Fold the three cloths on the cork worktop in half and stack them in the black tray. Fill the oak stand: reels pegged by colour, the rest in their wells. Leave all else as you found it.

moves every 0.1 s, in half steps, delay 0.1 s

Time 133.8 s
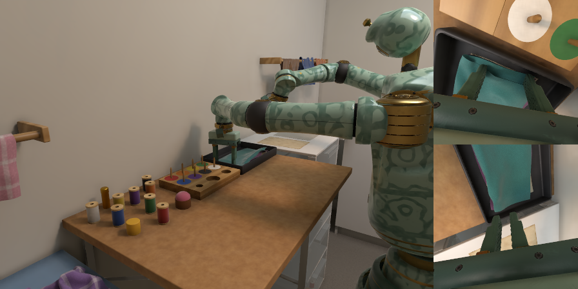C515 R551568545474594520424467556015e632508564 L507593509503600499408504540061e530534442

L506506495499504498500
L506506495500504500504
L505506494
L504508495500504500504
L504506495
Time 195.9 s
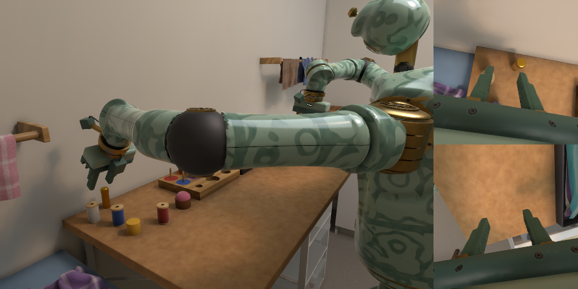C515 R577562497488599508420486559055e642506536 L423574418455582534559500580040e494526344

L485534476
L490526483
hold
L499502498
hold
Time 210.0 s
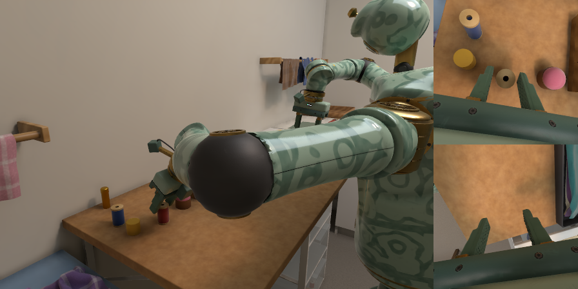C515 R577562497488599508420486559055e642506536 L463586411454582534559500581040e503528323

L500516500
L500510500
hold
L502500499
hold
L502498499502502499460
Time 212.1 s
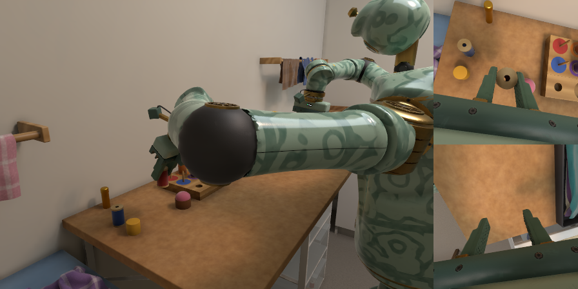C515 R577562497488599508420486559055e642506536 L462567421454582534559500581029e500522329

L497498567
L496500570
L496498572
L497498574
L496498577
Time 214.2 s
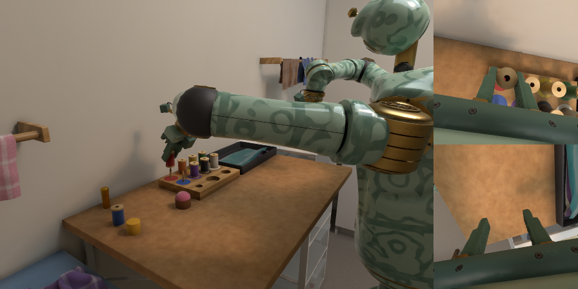C515 R577562497488599508420486559055e642506536 L460572468454582534559500581029e493520377

L502510499
L502510499
L502510499
L500510500
L500510500
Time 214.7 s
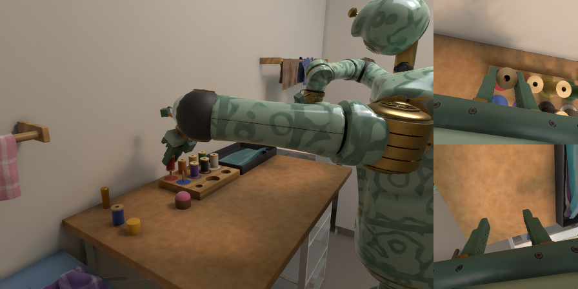C515 R577562497488599508420486559055e642506536 L460575467454582534559500581029e493522377

L502508499
L502508499
L502510499
L500510500
L500510500
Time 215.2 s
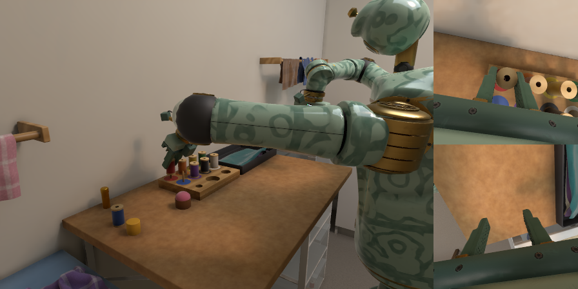C515 R577562497488599508420486559055e642506536 L460578467453582534559500581029e493523377

L502508499
L502508499
L502510499
L500510500
L500510500
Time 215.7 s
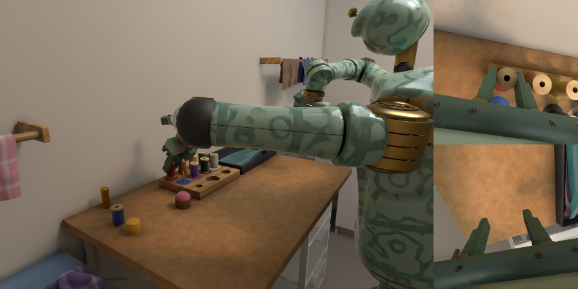C515 R577562497488599508420486559055e642506536 L460581467453582534559500581029e493525377

L502506499
L502504499
hold
L500500500
hold
hold
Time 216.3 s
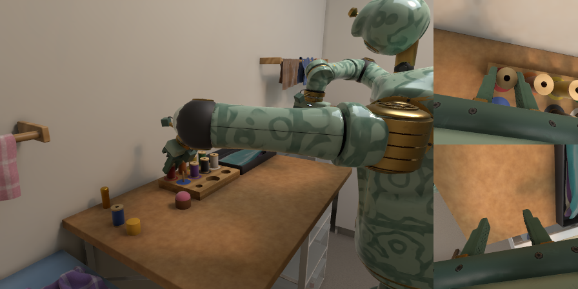C515 R577562497488599508420486559055e642506536 L460582467453582534559500581029e493526377

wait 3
L502500499500502500510
L502496499500502500508
L500476500
L500454500
L500446497
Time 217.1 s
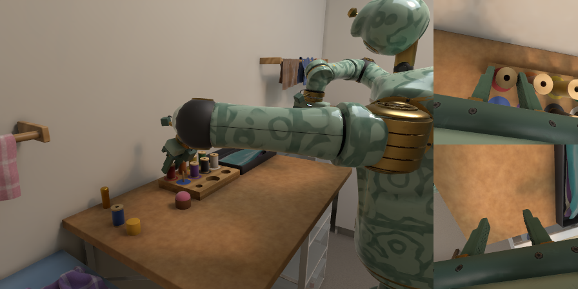C515 R577562497488599508420486559055e642506536 L460580467454582534560500580037e493525377

L497448490
L486464463
L475480439
L470492428
L471498427
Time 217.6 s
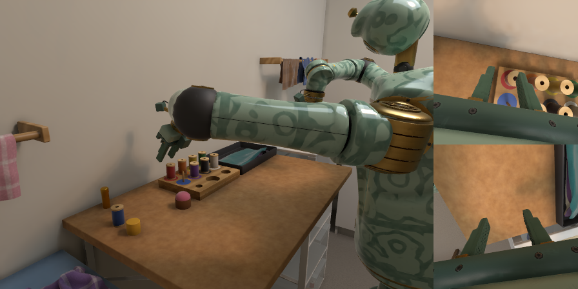C515 R577562497488599508420486559055e642506536 L457569460454582535560500580037e492520369

L473502428
L471502427500500500503
L471502427
L471502427
L471504430
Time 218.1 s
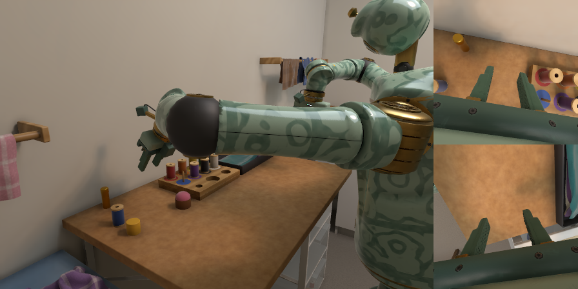C515 R577562497488599508420486559055e642506536 L448570440454582535560500580040e493522351

L471504430
L473506433e515500452
L474506437
L476508440
L480514448
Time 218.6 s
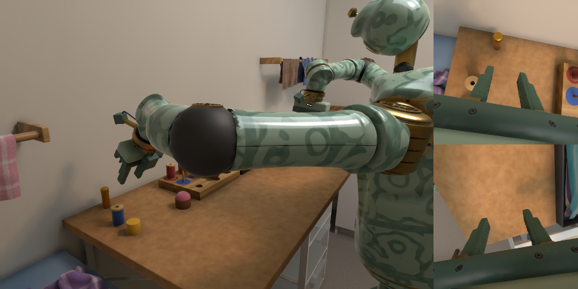C515 R577562497488599508420486559055e642506536 L440571421454582535560500580040e497523337

L483528456
L486540463
L491536474
L494526485
L497512492
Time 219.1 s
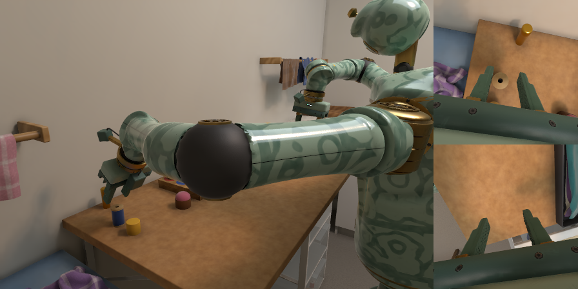C515 R577562497488599508420486559055e642506536 L436579410454582535560500580040e499527330

L500504497
hold
L502498499
hold
L502504499
L502512499
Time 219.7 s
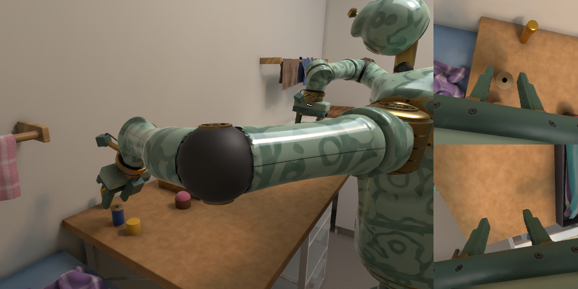C515 R577562497488599508420486559055e642506536 L435581409454582535560500580040e500528329

L502520499
L503524500500498500500
L503524500
L502520499
L502514499
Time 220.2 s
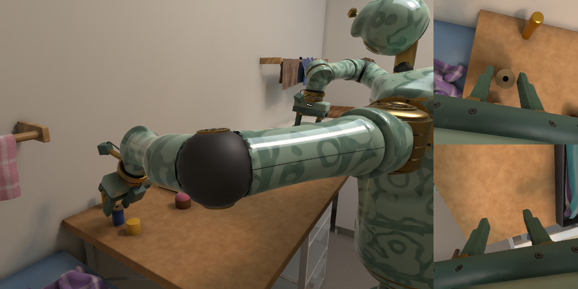C515 R577562497488599508420486559055e642506536 L436586409454582534559500581040e499530330

L502510499
hold
hold
L500498500500500500460
hold
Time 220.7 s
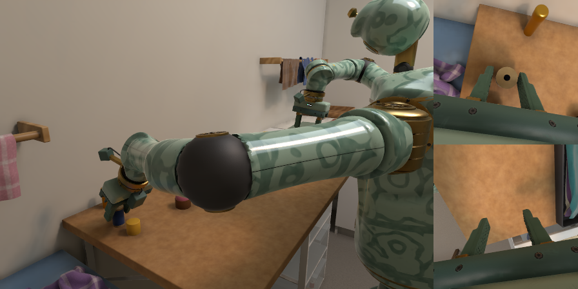C515 R577562497488599508420486559055e642506536 L436589409454582534559500581040e499530330

hold
hold
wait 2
L502480499
L502460499
L502442499
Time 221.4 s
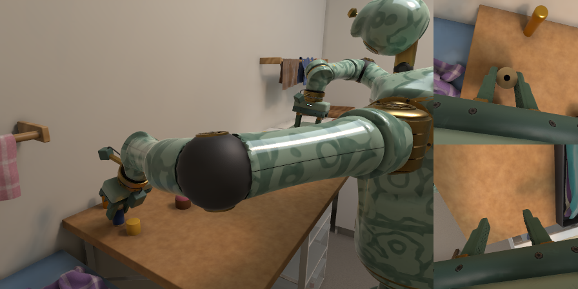C515 R577562497488599508420486559055e642506536 L436587409454582534559500581028e499530330

L501430502497500500500
L508426514
L517430527e495472514
L527452537e493472520
L533478545
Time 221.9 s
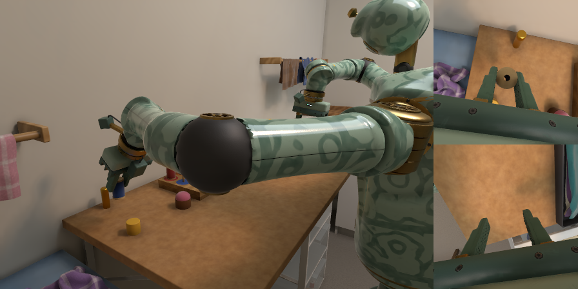C515 R577562497488599508420486559055e642506536 L438570412454582533559501581028e499524331

L536494550
L538500556
L542500561
L546500563
L547498565
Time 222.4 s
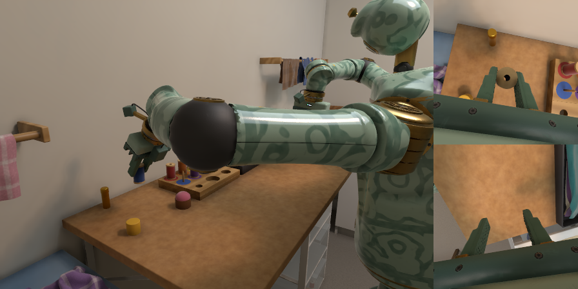C515 R577562497489599508420486559055e642506536 L448567427454582533559501581028e496521340

L547498565
L547500567
L547500567502502499500e491490559
L547500565e495484561
L544500560e496490560
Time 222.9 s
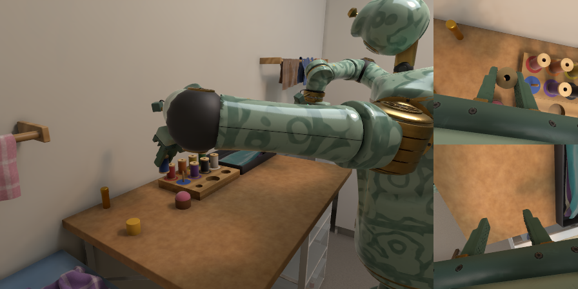C515 R577562497489599508420486559055e642506536 L460567445454582534559500580028e493519354

L539506553
L532514544
L522516531
L515514521
L510508510
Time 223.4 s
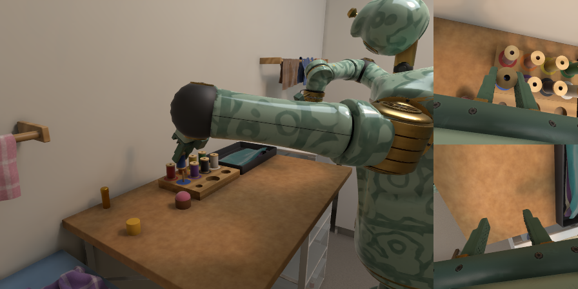C515 R577562497488599508420486559055e642506536 L470570458454582534560500580028e492518367

hold
hold
hold
L499500498
L498502497
L499506496
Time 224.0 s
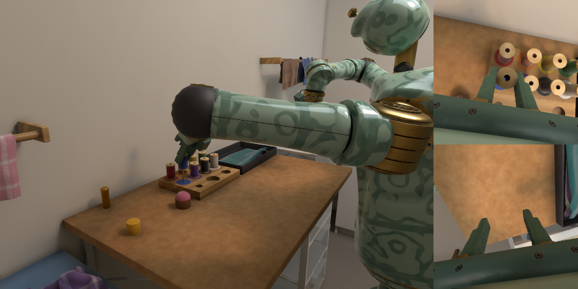C515 R577562497488599508420486559055e642506536 L471571460454582534560500580028e492519369

L500508497
L502508499
L502510499
L502510499
L500510500
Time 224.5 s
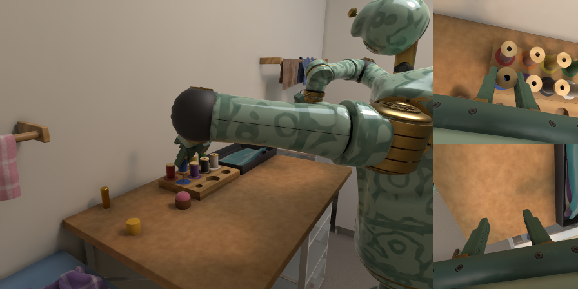C515 R577562497488599508420486559055e642506536 L471574459454582534560500580028e492520369

L500508500
L502508499
L502510499
L500510500
L500510500
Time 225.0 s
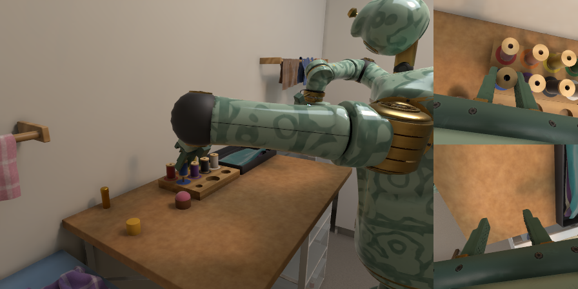C515 R577562497488599508420486559055e642506536 L471577459454582534560500580028e492522369

L502508499
L502508499
L502510499
L502510499
L500510500
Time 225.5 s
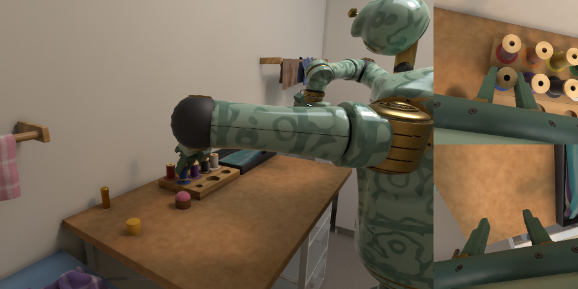C515 R577562497488599508420486559055e642506536 L471579459454582534560500580028e492524369

L500510500
L502510499
L502506499
hold
hold
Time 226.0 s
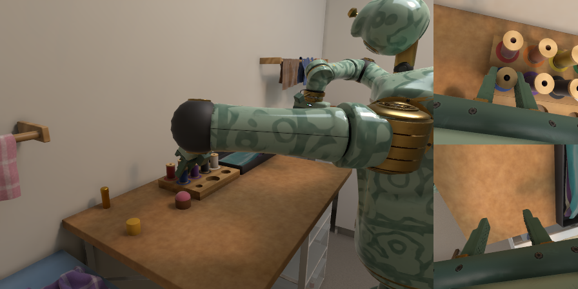C515 R577562497488599508420486559055e642506536 L470582459454582534560500580028e492525369

L502504499
hold
L500500500500500500500
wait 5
L500500500499500498510
L500496500499498498509
L500478500
L502456499
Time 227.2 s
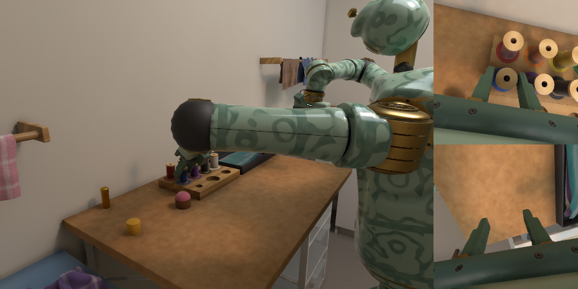C515 R577562497488599508420486559055e642506536 L470581459454582533559500581037e492525369

L502446499
L502448493500500500503
L502464466
L507480438500500500509
L507498425
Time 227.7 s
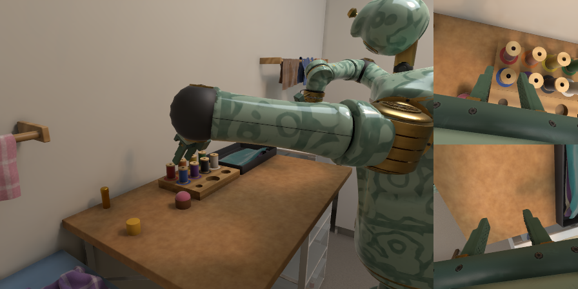C515 R577563497488599508420486559055e642506536 L471570454454582534559500581049e492519366

L509510427500500500505
L509520434
L506528444
L505538456499500498500
L505544466
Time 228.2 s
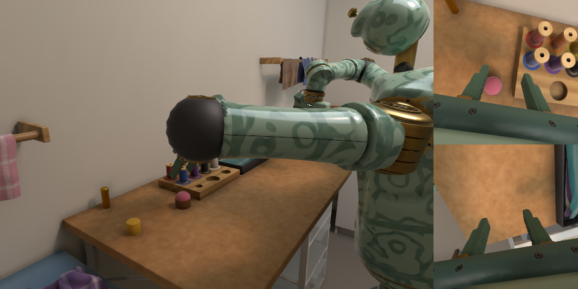C515 R577562497488599508420486559055e642506536 L473574437454582534559500581054e494522347

L504538478
L502528486
L502514493
hold
L502500499
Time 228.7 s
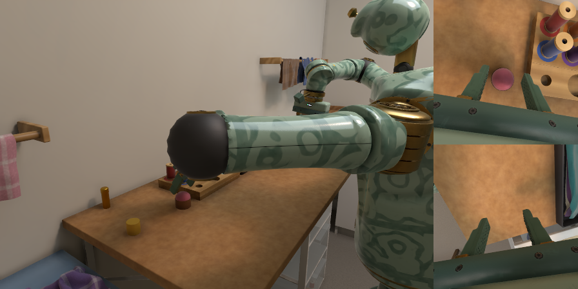C515 R577562497488599508420486559055e642506536 L473582432454582533559500581054e495526343

hold
L500500500
L500506500
L500512500
L500518500e499502506
L500524500501502502500
L500522500
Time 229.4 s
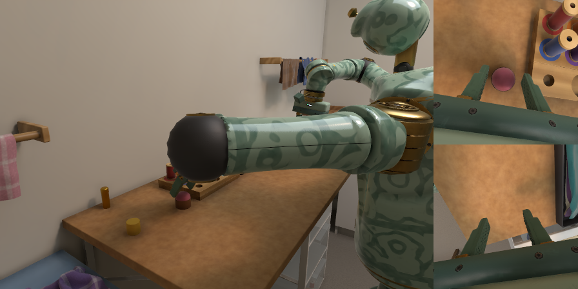C515 R577562497488599508420486559055e642506536 L473585432454583533559500581054e494527343

L500520497
L500514500
L500510500
hold
hold
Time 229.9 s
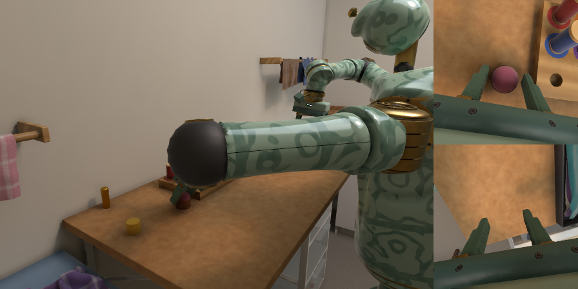C515 R577562497488599508420486559055e642506536 L473590433454582534560500580054e494529343

L500498500500500500460
L500500500500500500460
L502500499500500500460
L502500499500500500490
L502500499500500500490
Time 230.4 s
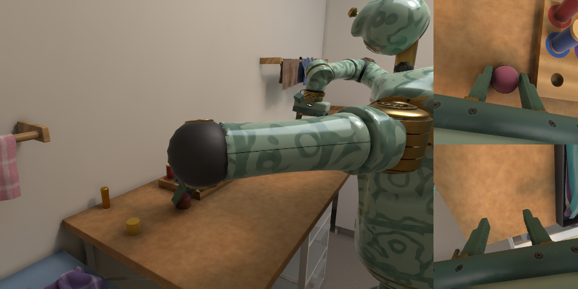C515 R577562497488599508420486559055e642506536 L473590433454582534560500580042e494529343

L500500500500500500490
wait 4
L500482500
L500464500
L505450506
L512446516502498499500
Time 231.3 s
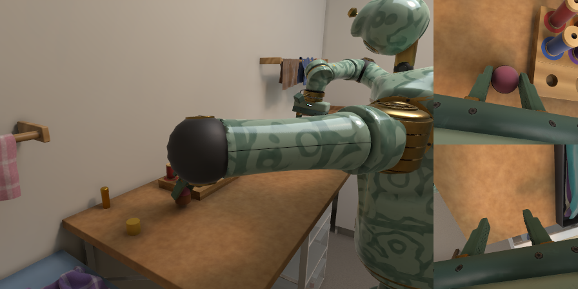C515 R577562497488599508420486559055e642506536 L473585433454582534560500580042e495528343

L521458532
L529478546e489480550
L533488555
L534496557
L535498559
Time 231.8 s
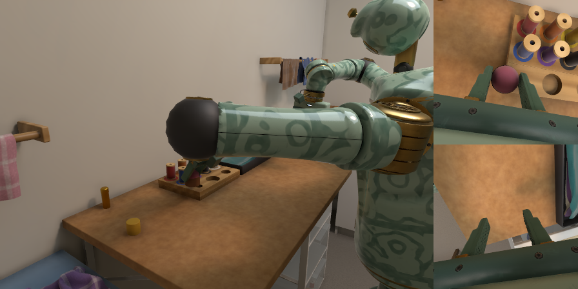C515 R577562497489599508420486559055e642506536 L480577444454582534559499581042e493522353

L538500559
L537498557
L536500556
L531506549
L525512541
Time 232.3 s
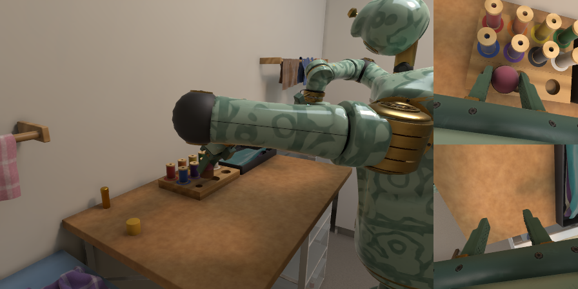C515 R577562497488599508420486559055e642506536 L489578460454582534559499581042e492522371

L520512530500502500500
L513510518
L507506507
hold
hold
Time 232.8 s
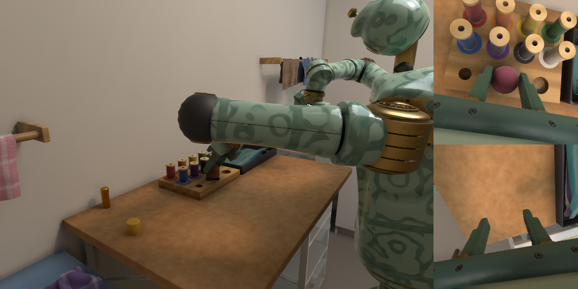C515 R577562497488599508420486559055e642506536 L493581466454582534560499580042e493524380

L500500500
L501502502
L501504502
L500506500e502498506
L500508500
L500508500
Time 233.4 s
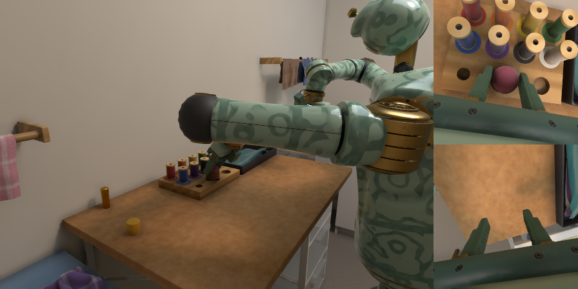C515 R577562497488599508420486559055e642506536 L493582466454582534560500580042e493524381

L502510499
L502510499
L502510499
L502510499
L500510500
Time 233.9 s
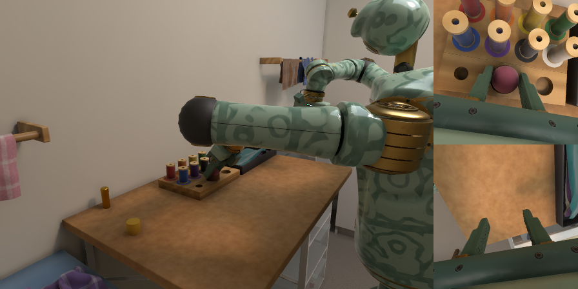C515 R577562497488599508420486559055e642506536 L493585466454582534560499580042e493525381

L500510500
L502508499
L502506499
L500498500
hold
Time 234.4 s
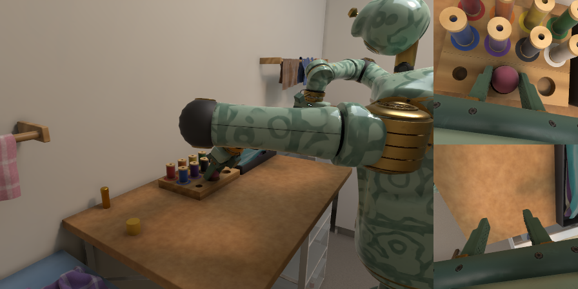C515 R577562497488599508420486559055e642506536 L493586466454582535560500580042e493526381

hold
hold
hold
hold
L502500499498500501510
L500496497498498501509
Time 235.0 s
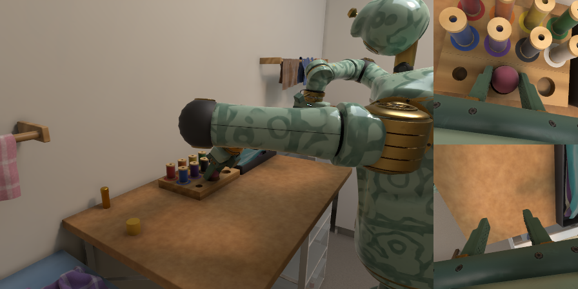C515 R577562497488599508420486559055e642506536 L493586466454582534560500580043e493526381

L502476499
L502458499
L497452492
L491458484
L474472464
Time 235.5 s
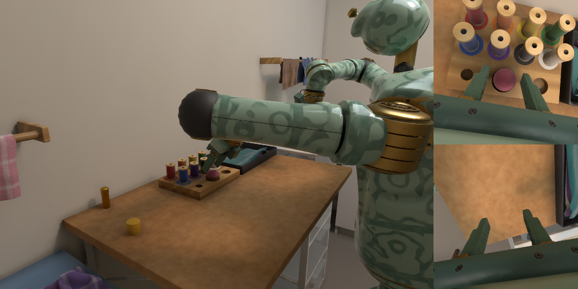C515 R577562497488599508420486559055e642506536 L492578465454582534559500581051e493522380

L463488445
L459496436
L460498438500500500497
L460500438
L460500438
